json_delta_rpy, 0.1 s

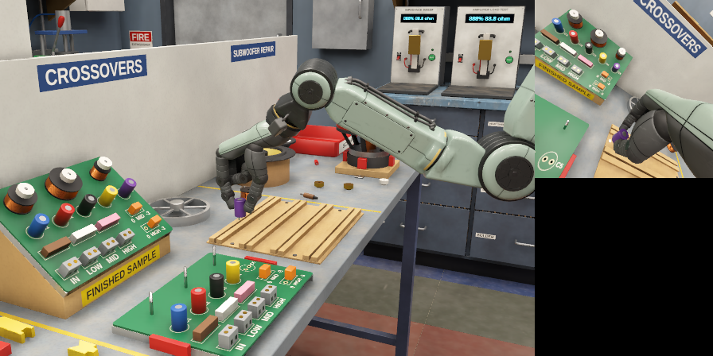R 507 437 947, 5 2 -100, 90 43 6, 6, tips 19 38 148, 21 73 150, 8 53 77, -13 51 68. Base. Camera -332 948 1279, 79 -54 -28, -56 -83 0

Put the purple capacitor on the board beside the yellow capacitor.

{"arm": {"position": {"x": -20.5, "y": 10.2, "z": -0.4}, "rotation": {"roll": 0.1, "pitch": 0.1, "yaw": -0.3}, "grip": 0.00}}
